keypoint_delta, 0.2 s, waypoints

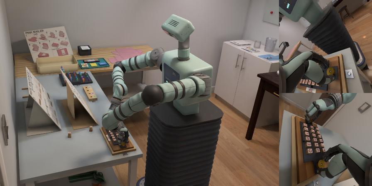R -116 917 1440, -1 100 2, -52 1 -86, 29, tips 12 19 104, 20 60 105, 5 60 105. L -42 916 1256, 1 100 -1, -54 -1 -84, 29, tips 13 -18 104, 20 -60 106, 6 -60 105. Base. Camera 970, 2 44 90, 100 -5 0

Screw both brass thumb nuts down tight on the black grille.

R499499501480500509521500486t500500500i500500500m500500500 L501500499519500490478500513t500500500i500499500m500499500 B500500500
